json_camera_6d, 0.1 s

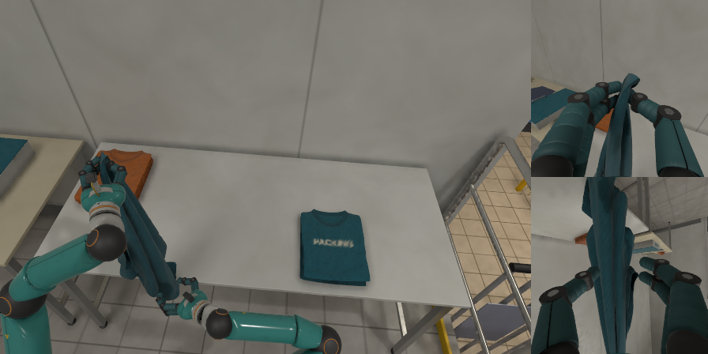R -286 345 1055, -71 -15 68, -63 56 -53, 55, tips 0 -36 145, 12 36 146, -12 36 146. L -395 -29 830, -36 -68 64, 93 -24 27, 0, tips 0 13 145, 12 -4 146, -12 -3 148. Base. Camera 1332, 4 -67 -74
{"right": {"position": [-0.286, 0.345, 1.055], "rotation": [0.300, 0.815, 0.496, -0.634, 0.559, -0.534], "gripper": 0.055, "thumb": [0.000, -0.036, 0.145], "index": [0.012, 0.036, 0.146], "middle": [-0.012, 0.036, 0.146]}, "left": {"position": [-0.395, -0.029, 0.830], "rotation": [0.031, -0.692, -0.721, 0.934, -0.236, 0.267], "gripper": 0.000, "thumb": [0.000, 0.013, 0.145], "index": [0.012, -0.004, 0.146], "middle": [-0.012, -0.003, 0.148]}, "base": [0.000, 0.000, 0.000]}

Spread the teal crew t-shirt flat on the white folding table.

{"right": {"position": [-0.291, 0.346, 1.054], "rotation": [0.300, 0.814, 0.497, -0.634, 0.559, -0.534], "gripper": 0.055, "thumb": [0.000, -0.036, 0.145], "index": [0.012, 0.036, 0.146], "middle": [-0.012, 0.036, 0.146]}, "left": {"position": [-0.398, -0.031, 0.830], "rotation": [0.028, -0.687, -0.726, 0.929, -0.251, 0.273], "gripper": 0.000, "thumb": [0.000, -0.016, 0.128], "index": [0.012, 0.018, 0.133], "middle": [-0.012, 0.022, 0.132]}, "base": [0.000, 0.000, 0.000]}
